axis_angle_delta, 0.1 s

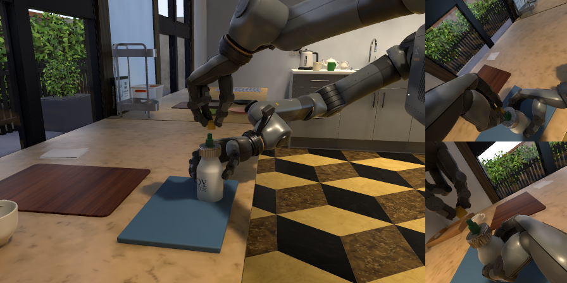R 560 282 69, 1 93 -38, 100 -1 0, 51, tips 17 10 124, 26 77 125, 6 78 125, -15 75 121. L 555 283 187, 0 0 -100, -98 20 0, 9, tips 17 -31 124, 24 -56 125, 6 -56 125, -13 -42 57. Camera 332 903 313, 32 -91 -26, -94 -34 0

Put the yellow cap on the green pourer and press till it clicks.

right position: 0.0 0.0 -0.1; rotation: 0.04 0.73 -0.69 0.1; gripper: 3.6; thumb: 0.1 2.9 -0.5; index: -0.1 -1.6 -0.3; middle: 0.0 -0.8 -0.2; ring: 0.0 -0.5 -0.1
left position: 0.0 0.0 -0.1; rotation: -0.80 -0.46 -0.38 0.2; gripper: 0.0; thumb: 0.1 -1.1 -0.3; index: -0.1 0.6 -0.2; middle: 0.0 0.4 -0.2; ring: 0.0 0.1 0.0
